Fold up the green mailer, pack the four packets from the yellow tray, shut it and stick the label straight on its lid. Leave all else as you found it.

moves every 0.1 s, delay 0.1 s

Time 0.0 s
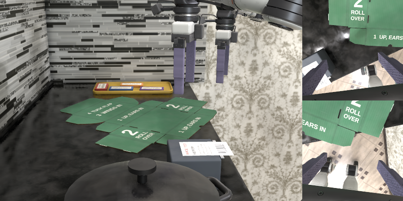C517 R566576570500600500531500595128e612518629 L523563487500600500531500595128e565507426

hold
B504500505
B513500519
B524501536
R497501499 L498502499 B535502551
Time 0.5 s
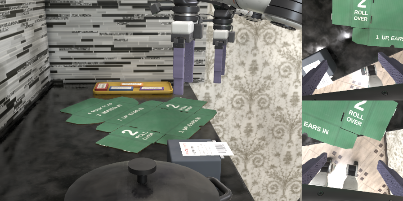C517 R561576567500600500527500596128e607518628 L521562483500600500528500596128e565507425

L499501498 B542502560
B544502564
B542502562
R501500499 B537502554
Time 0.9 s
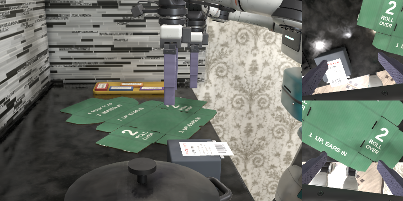C517 R535576552500600500509500600128e572518621 L511563462500600500510500600128e566507413

B528502541
R501500501 B516501524
L501499501
R502499502 L501499502
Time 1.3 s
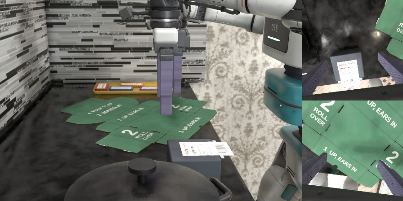C517 R521577541501600500499500600128e546518611 L507563449500600500499500600128e567507404

hold
hold
hold
hold
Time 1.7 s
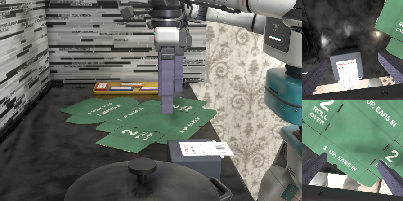C517 R522576541500600500499500600128e547518612 L508563450500600500499500600128e567507405

R511504498499512501460 L501504519502501500460
R522508496499524502460 L500509539504502499460
R525509496499532502460 L500512551507504498460
R524508496498537503500 L501514555510506498500
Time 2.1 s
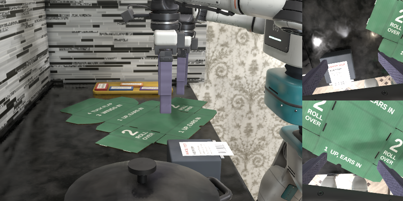C517 R528579540498600499523501597127e547518613 L508565460501600504501496600118e564507408

R524508495498540503467 L501514557512507498460e484507516
R524508495498540502500 L501514558512507498460
R524508495497540502500 L500513558512506498460
R523508496497540503500e499494495 L501514557513506498460
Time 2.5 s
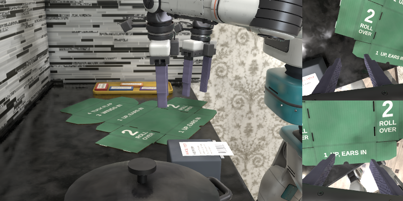C517 R539582538493600499573506568086e548518614 L508572486506598520511479597047e556510416

R523508496498540503500 L501514556513506498460
R523509496498541503500 L501514556512507498500
R521513496498541503500 L500513557512507498500e485516526
R518516497498540502500 L500513557512506499500e487516526
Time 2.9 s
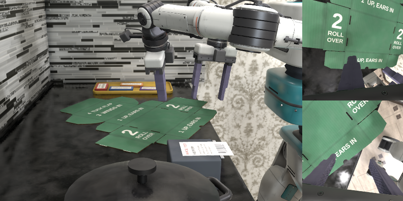C517 R548586536487599502598512513085e546515610 L509578511513592536519462590000e549518426

R511520499497540502500 L501514556512506499500e487519529
R504523501497538503500 L501514556512506498500
R498524503499526502500 L500514556512506498500
R495522503499513501500 L499516554512506498500
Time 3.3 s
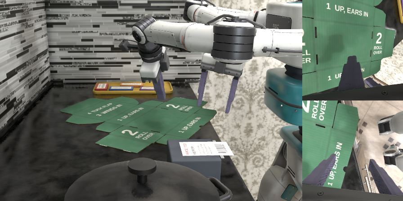C517 R552595536486599507590516458085e544518604 L510584536520584551526446580000e543526440

R497514502 L497523546510505499500
R499504501500501500500 L494531536507503500500
L493531521503501500500
L493527509
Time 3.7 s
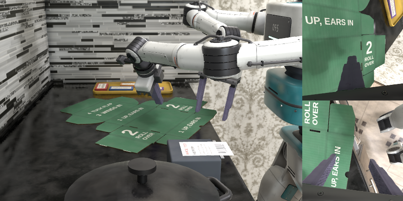C517 R551600537486599508586516452085e543522604 L508595554526576559530436570000e540538456

L495516502
L498506500
hold
hold
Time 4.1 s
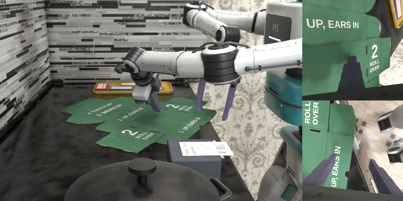C517 R551600537486599508586516452085e543522604 L507601555526576559530436571000e541542461

L500511501
L502520502
L509516502
R500501501 L515508501500500500500
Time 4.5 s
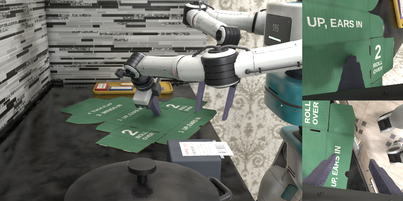C517 R551600537486599508586516452085e543522604 L507604556525576560530435570000e541544462

R500506502 L525508501
R501511503 L530508501e501499483
R500514502 L529508501
R497514502 L525509501
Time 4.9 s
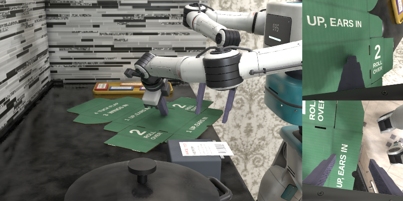C517 R551603538486599508586516452085e543523604 L515604556523576561530435570000e541544455

R492509504 L517510500
R489503507 L511512500
R488500507
R489498506e503495508
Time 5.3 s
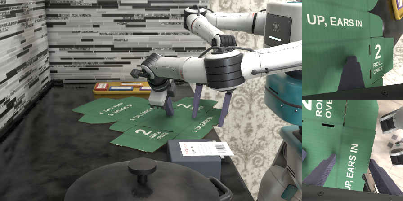C517 R548607539486599508586516452085e544525606 L518605556523576561530435570000e542543452

R490493505
R490488505
R489483505
R487480506
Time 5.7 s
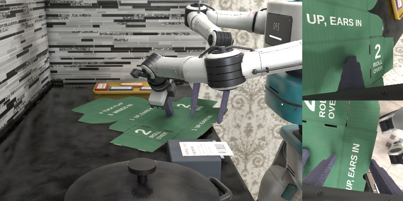C517 R547603540488599507587513453086e545523609 L518604556523576561530435569000e542543452

R485479507
R484480508501501502484
R487484506500501501500
R492489503498501500500
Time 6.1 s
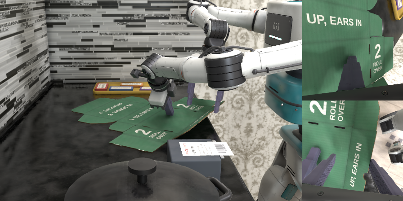C517 R544595542489599507587513452085e547519612 L518605556523576561530435570000e542543452

R493491502494500503500
R491491503490499506500
R490496505487498506500
R490503506486498504500
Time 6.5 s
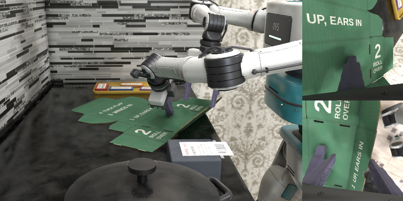C517 R541591543485599495587511452085e551519619 L518605556523576561530435570000e542543452

R493508505487499503500
R496510502487499503460
R501506499488499502460
R503501499490500502460
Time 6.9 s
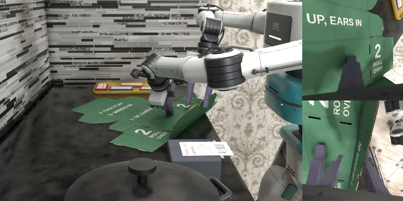C517 R540594544481595475587504451039e561525634 L518605556523576561530435570000e542543452

R503498498493500500469
R502498499 L508509499
R501498498 L506501499
R500498499498500499500 L504490497498500498500
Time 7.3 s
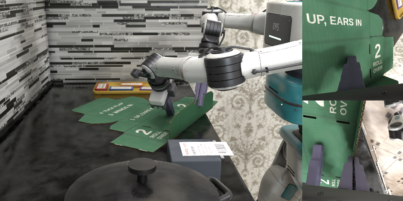C517 R541594544481593468587501451002e567528639 L519605556524576561530435570000e542543452

R497498501497498496500 L495479486496490496500
R495500503496496492500 L483471471492479495500
R491502504494494489500 L475475455490471493500
R487503506493492486500 L472481445490466492500
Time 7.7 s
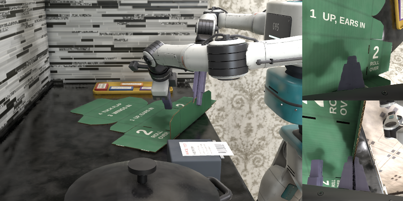C517 R540593544490593464589492455002e568528640 L515595547516580558510440579000e542536445

R484503507493490483500 L474486442491464491500
R482503507493489481500 L479488446492466492500e515471466
R481505506493488478500e475511477 L488493465495474495500e512476478
R480505505494488477500 L496498483498483498500
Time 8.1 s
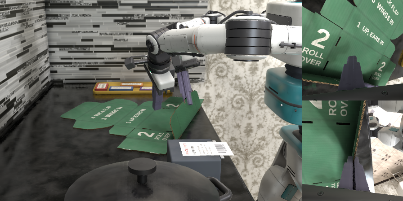C517 R533594547516588455589468469002e566532639 L505590526498585552466451580000e547523428

R481506504495490477500 L499501493500490499500
R483507503496492478500 L500501495500492499500
R487506502497494482500 L500500496500494500500
R493504501498497488500
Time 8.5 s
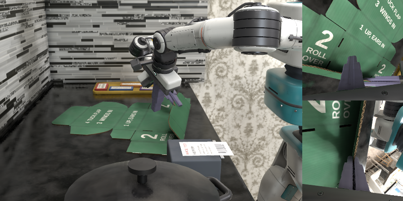C517 R525597549555569453573433488002e552539622 L504589520489586550449453572000e549519424

R499501500500499499500
R504498500502500514500
R508494500504500524500
R511494499504500529500
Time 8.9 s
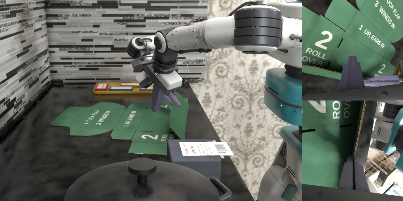C517 R525596549550574455579440488002e551539620 L504589520489586550448452571000e550518423

R512495499505500530500
R513496499505500531538 L500501500
R514498499505500532500
R515499498505500531500
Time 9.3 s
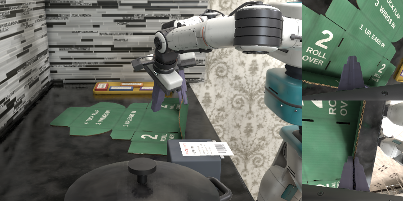C517 R530594548508592461598485485002e563531636 L504589520489586550449452571000e550518423

R512500498503499523500e515493512
R507499498501499515500
R503500499501500507500
R502498500 L500500502500501500500
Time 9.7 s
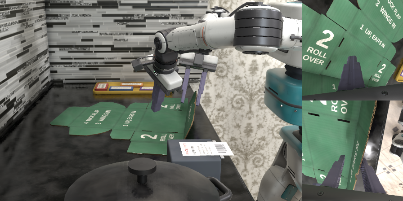C517 R535594547478591465597517485040e571528643 L504589520489586550449452571000e550518423

R503482506504500497500 L502504514501509503500
R505466515508500494460 L504510528502519506500
R508481533511500493500 L505513538503526508500
R510508550512501492500 L506514543504530509500
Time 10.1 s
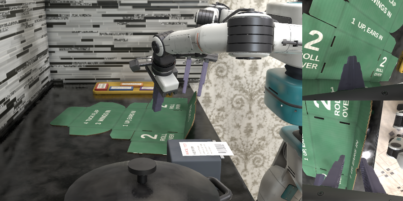C517 R536585552482595473598514486040e571524642 L505592528494585553466448579000e547522427

R511523560512501491500 L506515544504529509500
R512527561513501491500e524505514 L505516539504527508500
R513528558513501492500 L501517525503519506500
R516526553512501493500 L498518512502509503500
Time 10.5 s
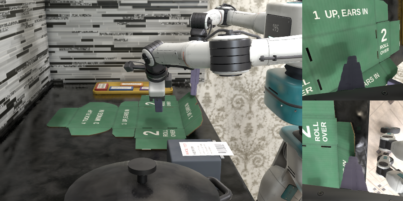C517 R542594577495599490599504486000e581525649 L508599546508581558507442581000e542533442

R525519531508501495500 L497512504501503502500
R532511507
R524505497
R509501498501500500500 L500500499
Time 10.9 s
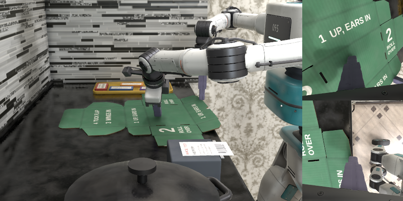C517 R551601588500600499599500485000e590528653 L507603548509581558512441580000e542538446

hold
hold
R499485500500500501500 L504498514501496500500e499495505
R498470498500498502540 L507497527501491500500e497491513
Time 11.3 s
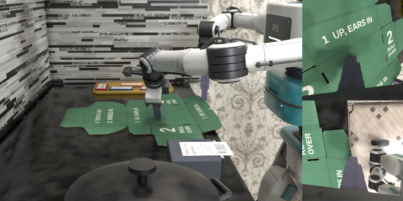C517 R553601587500600500599500485000e590528653 L507603548508581558511441580000e542538446

R491466488500494504540 L510496534502489500500e497489515
R484469478500490506540 L509496533502488500500
R481479469500489507540 L507497527502490500500
R482490466500490507540e467487482 L506497521501493500500
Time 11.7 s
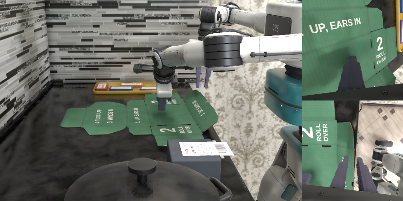C517 R549586581492600500600508496032e586524651 L511601562498579561498439579000e540533452

R487499469500492506540 L503498511501496500500
R493503477500494505524 L500499503
R498504487
hold
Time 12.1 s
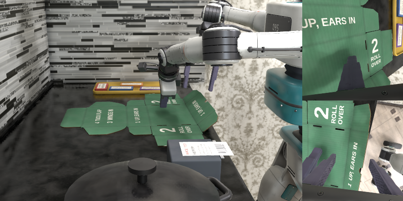C517 R544586569485599499599515507085e573520643 L512600566495579562494438578000e540531456

hold
R500500500
R500502500500499500500 L500502500
R500512499 L500512499
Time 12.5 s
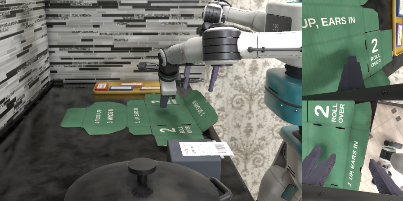C517 R544586569484599499599516507085e572520643 L512600566495579562494438578000e540531456

R499522499 L500521499
R498522499 L500516500
R496517500
R491510500 L501510499498500499500
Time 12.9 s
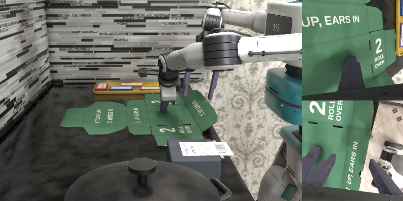C517 R544594568485599499598515508085e571523642 L512605566495578563495437578000e540534456

R487503500 L501512499
R486500499
R487499499500500500485
R492497500500500499500
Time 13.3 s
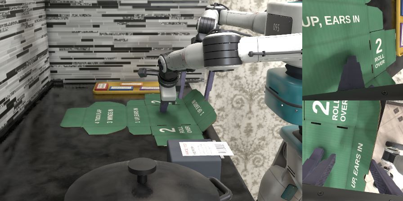C517 R539596568485599499599515508085e569524641 L512605566495578562495437578000e540534456

R498495500499500497500
R497492500494499497500
R493491500488499498490
R491495501486499497500
